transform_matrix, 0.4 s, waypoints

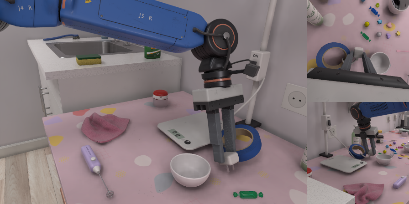R 512 -757 46, -27 -22 -94, -76 65 6, 35. Camera 28 -692 365, 90 22 -38, 25 -97 2
matrix: -0.594 -0.758 -0.270 0.512 -0.727 0.649 -0.222 -0.757 0.344 0.064 -0.937 0.046; gripper: 0.035

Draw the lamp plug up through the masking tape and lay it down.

matrix: -0.584 -0.763 -0.277 0.511 -0.732 0.642 -0.226 -0.757 0.350 0.071 -0.934 0.045; gripper: 0.026
